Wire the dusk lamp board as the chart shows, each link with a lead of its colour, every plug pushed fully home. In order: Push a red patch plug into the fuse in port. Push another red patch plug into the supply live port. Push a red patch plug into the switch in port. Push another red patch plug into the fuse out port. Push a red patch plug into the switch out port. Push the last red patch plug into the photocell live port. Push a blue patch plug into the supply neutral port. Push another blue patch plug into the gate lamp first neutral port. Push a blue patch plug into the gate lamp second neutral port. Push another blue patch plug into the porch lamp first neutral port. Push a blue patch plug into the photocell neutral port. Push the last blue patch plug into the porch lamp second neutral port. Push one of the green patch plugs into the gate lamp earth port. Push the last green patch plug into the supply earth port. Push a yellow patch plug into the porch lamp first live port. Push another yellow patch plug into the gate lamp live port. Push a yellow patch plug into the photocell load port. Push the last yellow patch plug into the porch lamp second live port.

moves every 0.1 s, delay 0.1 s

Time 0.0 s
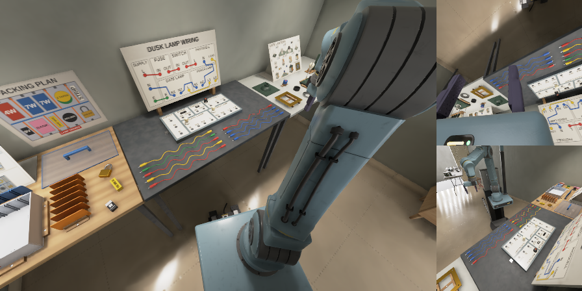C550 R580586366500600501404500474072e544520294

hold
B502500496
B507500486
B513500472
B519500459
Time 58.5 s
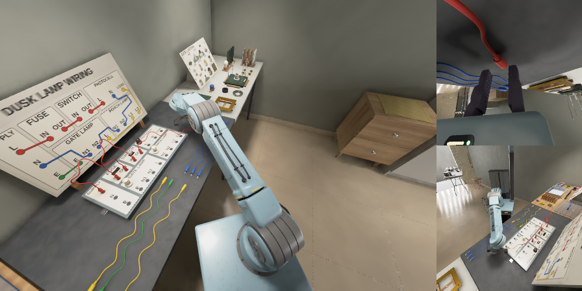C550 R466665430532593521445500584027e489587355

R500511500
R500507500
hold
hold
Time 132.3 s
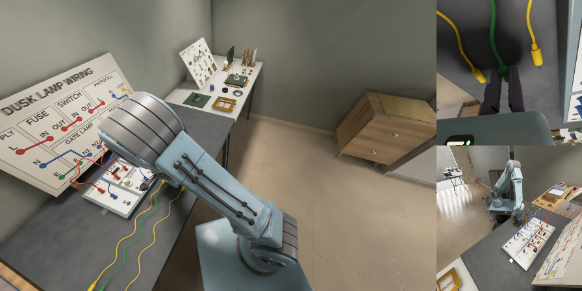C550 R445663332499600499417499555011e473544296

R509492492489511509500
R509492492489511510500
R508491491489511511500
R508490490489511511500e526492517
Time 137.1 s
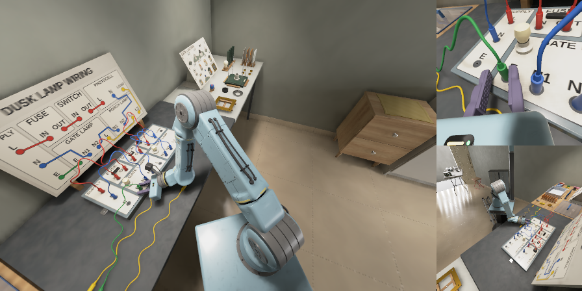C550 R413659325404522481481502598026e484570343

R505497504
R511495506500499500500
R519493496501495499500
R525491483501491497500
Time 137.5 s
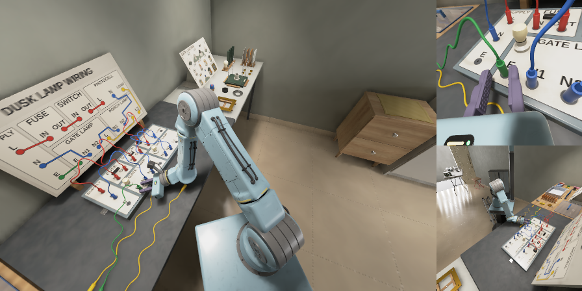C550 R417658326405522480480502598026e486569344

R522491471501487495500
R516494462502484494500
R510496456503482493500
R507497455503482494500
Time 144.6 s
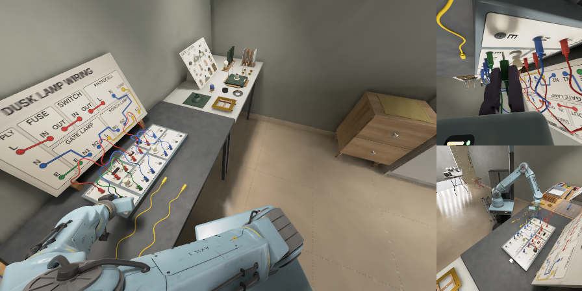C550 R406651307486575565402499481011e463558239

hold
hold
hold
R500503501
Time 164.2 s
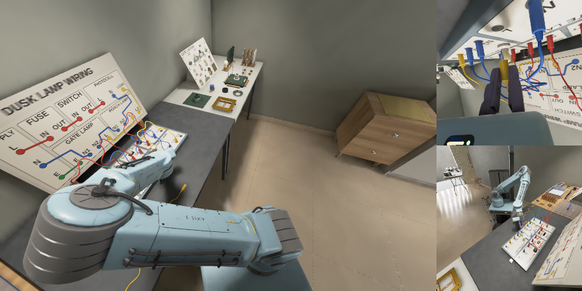C550 R426649356454563563419499442012e455561264

R500510500501500501500
R500504500
hold
hold
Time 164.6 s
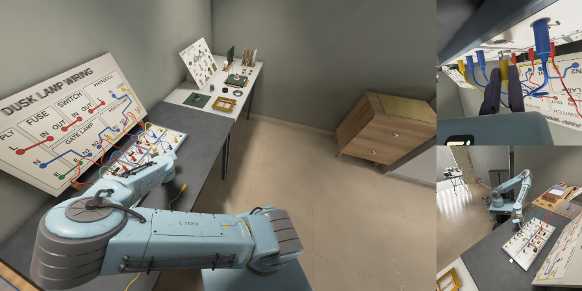C550 R426653357453561564419499441012e450569262

R500503500
R500506500500500501500
R500506500
R500506500
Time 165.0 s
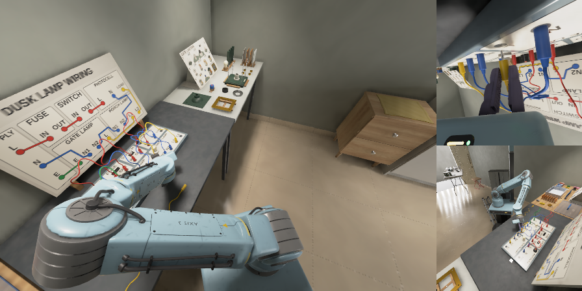C550 R426654357453561564419498441012e449570262

R500507500
R500507500
R500504500
R500503500
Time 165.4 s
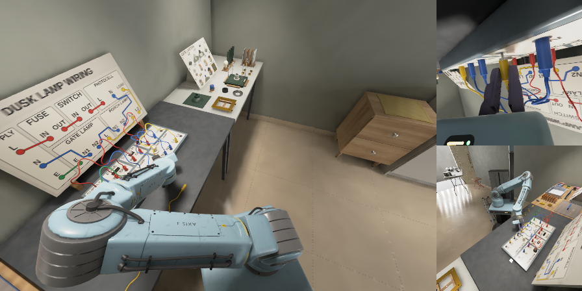C550 R426657357453561564419498441012e448572263

hold
hold
R500508500
R500513500
R500514500
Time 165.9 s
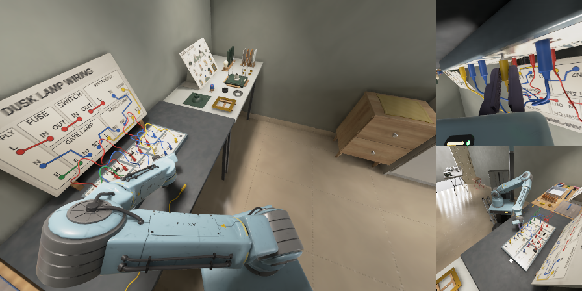C550 R426658357452560564419498441012e447574263

R499515500
R500511500
hold
hold
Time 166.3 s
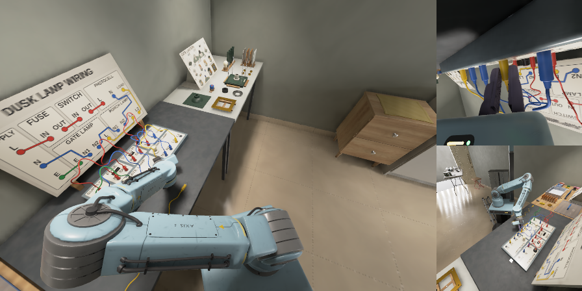C550 R425659357452559565419498442012e445576262

R499507500499500499500
R499503499499500500515
R499502499
hold
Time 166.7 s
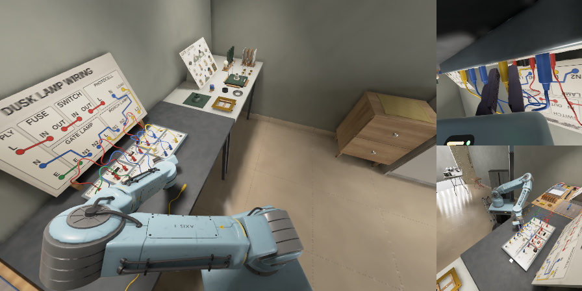C550 R426660356452559565419498441019e446576262

R500499500
R500499499e500501497
R501495495
R503491488500501500500
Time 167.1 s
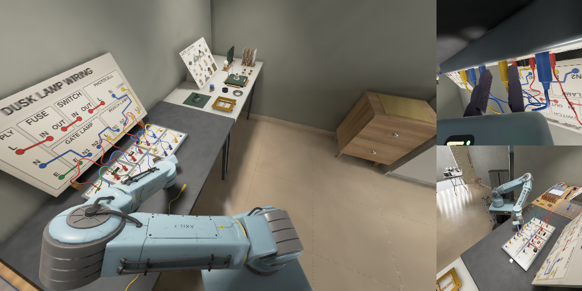C550 R426659356452559565419498441027e446576262

R513485481499504499500
R523481476497508498500
R530482475495513497500
R533487476493515496500
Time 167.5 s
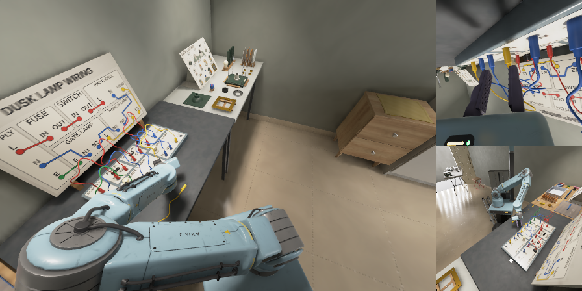C550 R433652347459562567414498449027e452568254

R533490478493516496500
R531492481493517497500
R527494482493517497500
R526495483492517498500
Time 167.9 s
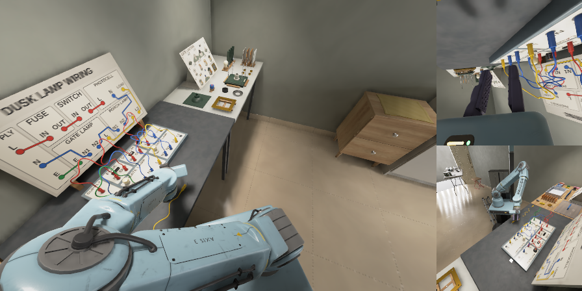C550 R447648338479571567404498472027e463554248

R524497483492517498500
R521500484492516499500
R515507485492517499500
R509515488492517500500
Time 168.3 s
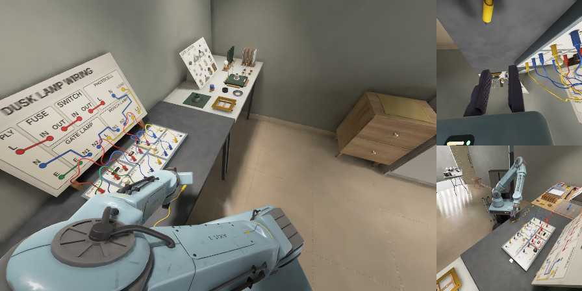C550 R457647331497579561400498497027e471546247

R502520494492516500500
R498522498492516501500
R498521500493515501500
R498517500494512501500e491504524
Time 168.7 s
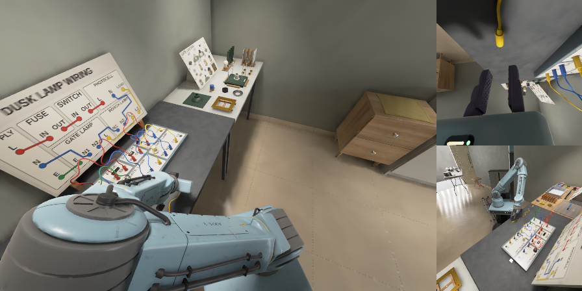C550 R458656328510586551402499522027e468547254

R499513501496508501500e493502520
R500510501497505501500e494503513
R500506500e497503506
R500502500e500501502
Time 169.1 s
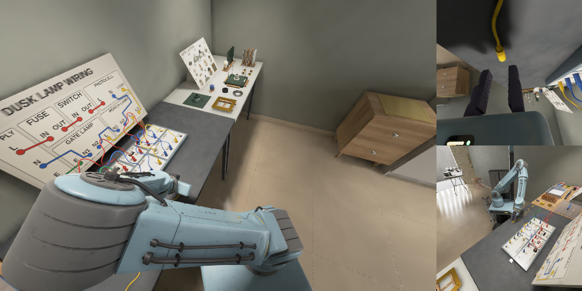C550 R458662328515589544406499533027e464549262

Re500500501
hold
R500501500500501500500
R501507501500506500500
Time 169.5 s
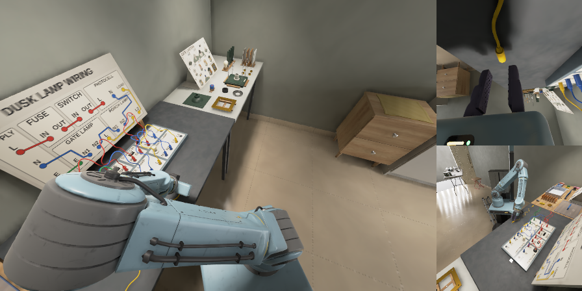C550 R457662328514589544406499533027e464549262

R501513502500510500500
R501516502500509499500
R500515501500506500500
R500511500500503500500
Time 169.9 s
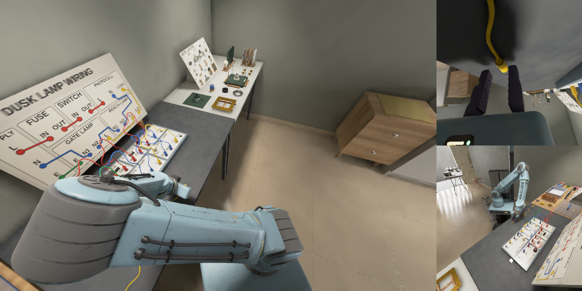C550 R458668329520589542410500544027e460554264

R500506500500501500500
hold
R500501500
R500501500500500500473
hold
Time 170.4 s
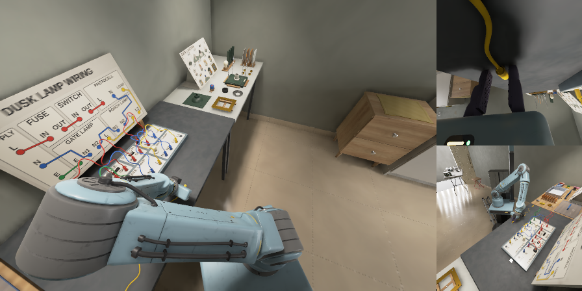C550 R458670329521589542411499546027e458556264

hold
hold
hold
hold
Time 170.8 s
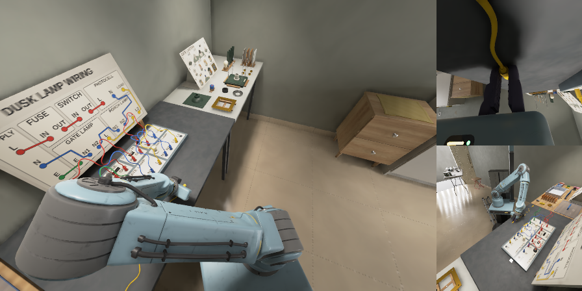C550 R458670329521588542411499546012e458556264

hold
hold
R504492503497500501500
R509484506494501503500
R514480511489502506500
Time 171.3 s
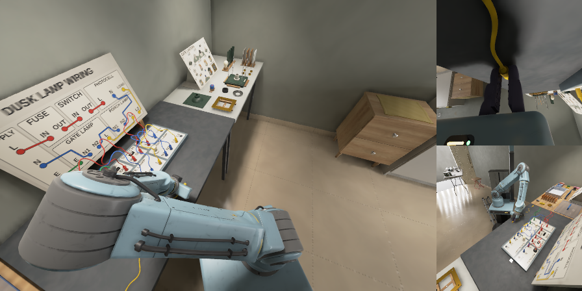C550 R459667330520590539411499546011e459554266

R517479516486502508500
R519480521485503509500e545468554
R517482522485503508500e541478546
R514483525486503508500e537485543
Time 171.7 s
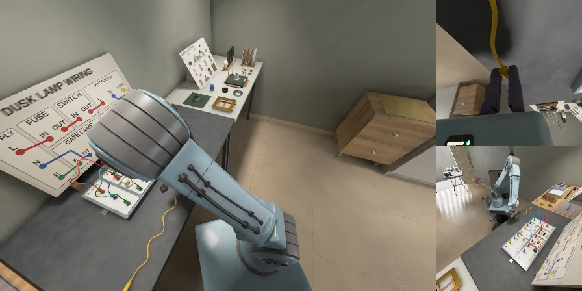C550 R466658337510598519413499550011e476539287

R513483530486504509500e533490540
R510484532485504510500e529496539
R506485535485504510500
R502486537486504510500
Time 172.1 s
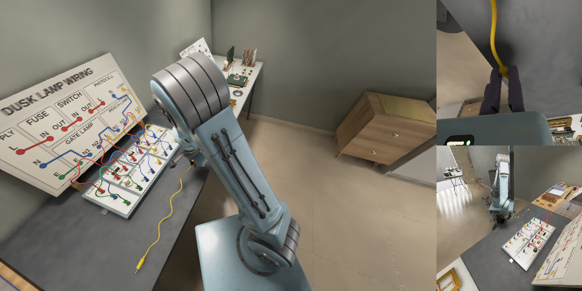C550 R471651351497600497417499555011e490535305

R499487538486504510500
R495488539486505510500
R492490540487506511500
R487491540487506511500e513522540
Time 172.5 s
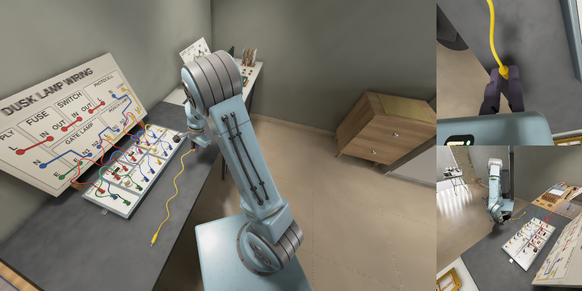C550 R470645368482596477421500561011e498539321

R484491541487506511500
R480493541488507511500
R476495539489507512500
R472496539489508512500
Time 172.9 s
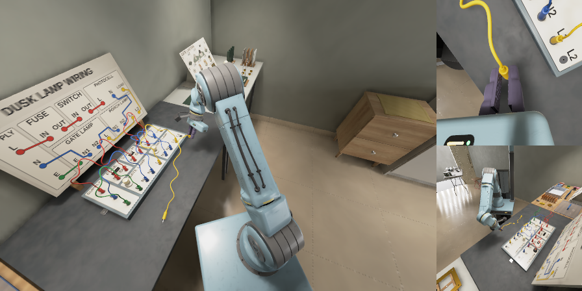C550 R462641386464585462427500568011e502551339

R469498539489509512500
R465500538490509512500
R462502536491510512500
R460505532492510511500
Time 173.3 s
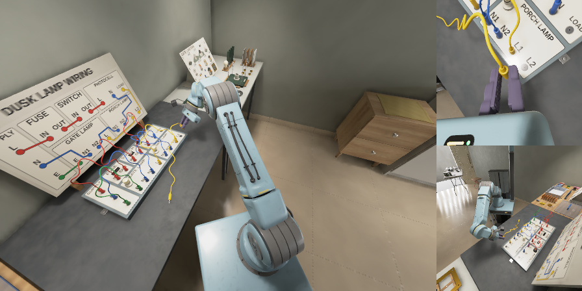C550 R448640403445570455436499577011e503570354

R459507528493510510500
R459510523494510510500
R460512517495509509500
R460514513495509508500
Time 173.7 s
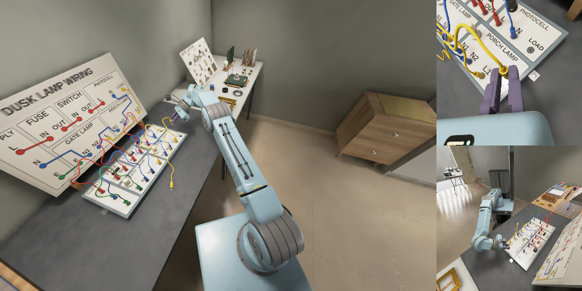C550 R431643414429556457448499585011e499593363

R462517508496509507500
R466518502497509506500
R473516498498506504500
R482512497499503502500
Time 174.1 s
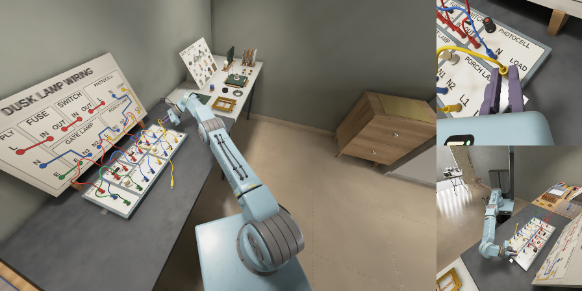C550 R417649417419546463459500591011e495612364

R490508497
hold
hold
hold
